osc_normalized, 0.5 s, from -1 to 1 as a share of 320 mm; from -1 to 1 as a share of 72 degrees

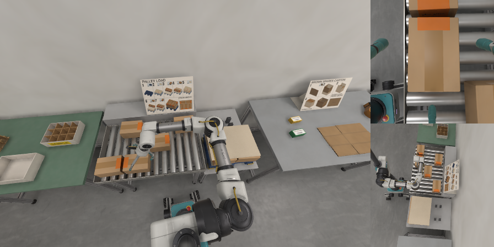R 440 234 160, 5 42 -91, 81 -55 -21, 158, tips 0 -85 200, 74 43 199, -74 42 199. Base. Head -12 57. Camera 82 -18 1064, 53 -11 -84, -21 -98 0

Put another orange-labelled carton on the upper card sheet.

[0.011, -0.001, -0.166, 0.000, 0.000, 0.000, -0.80, 0.000, 0.000, 0.000, 0.000, 0.000, 0.000, 0.000, 0.000, 0.000, 0.000, 0.000, 0.000, 0.000, 0.000]
